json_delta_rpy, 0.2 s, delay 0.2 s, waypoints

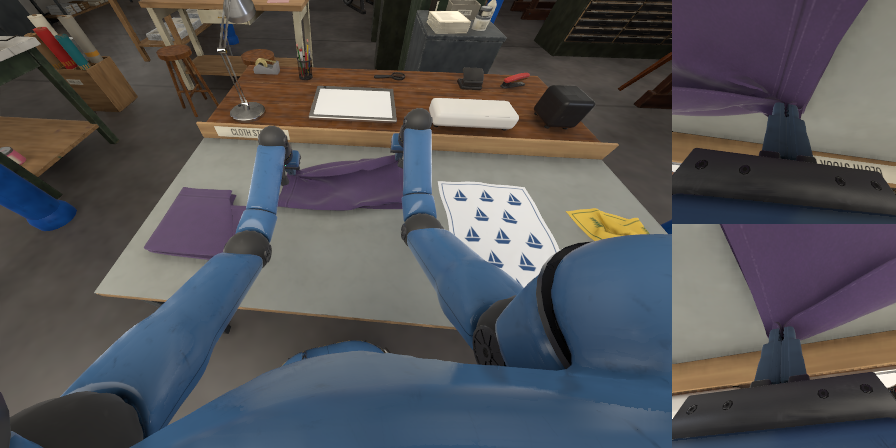R 746 -390 906, 45 -14 -88, 29 96 0, 4. L 770 21 885, 43 -13 -89, 28 96 0, 3. Base. Head -11 55. Camera 101 -14 1462, 56 -11 -82, -20 -98 0

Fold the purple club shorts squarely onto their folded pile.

{"right": {"position": {"x": 21.9, "y": -6.9, "z": -29.8}, "rotation": {"roll": 0.0, "pitch": 0.1, "yaw": 0.0}, "grip": 0.02}, "left": {"position": {"x": 11.4, "y": -3.3, "z": -18.7}, "rotation": {"roll": 0.4, "pitch": 2.0, "yaw": 0.0}, "grip": 0.01}, "base": {"forward": 0.1, "left": 0.1, "turn_left": 0.0}}
